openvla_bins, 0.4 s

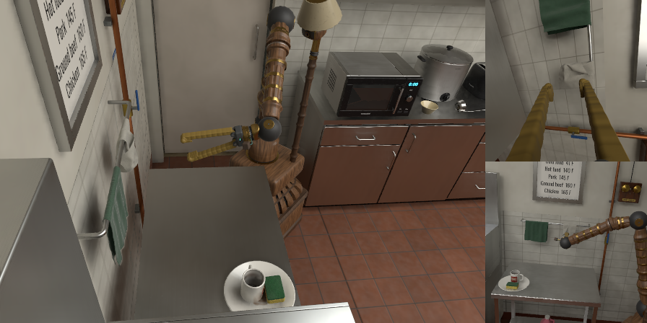R -209 -54 1454, -98 22 3, -19 -74 -64, 70. Camera 1273, 7 -77 -63

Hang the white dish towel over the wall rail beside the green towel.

done
